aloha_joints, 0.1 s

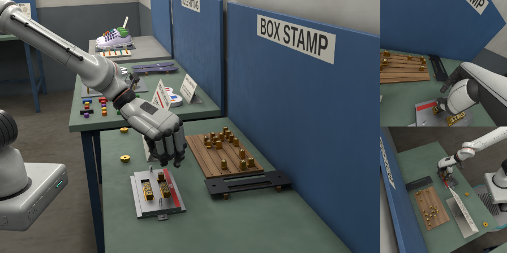R joints 3 -8 130 -20 19 26, 582 -10 76, 12 11 -99, 95 -31 8, 6, tips 21 47 176, 22 86 178, 9 62 105, -14 57 93, -30 55 85. Torso joints 356. Base. Camera 810 -1025 563, -15 92 -35, 99 15 -4
[0.045, -0.141, 2.264, -0.341, 0.338, 0.450, 0.04, 0.021, 0.047, 0.176, 0.022, 0.086, 0.178, 0.009, 0.062, 0.105, -0.014, 0.057, 0.093, -0.030, 0.055, 0.085, 0.356, 0.000, 0.000, 0.000]

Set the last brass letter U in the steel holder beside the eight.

[-0.016, -0.123, 2.248, -0.639, 0.388, 0.832, 0.04, 0.021, 0.047, 0.176, 0.022, 0.085, 0.178, 0.009, 0.062, 0.105, -0.014, 0.058, 0.093, -0.030, 0.055, 0.085, 0.356, 0.000, 0.000, 0.000]
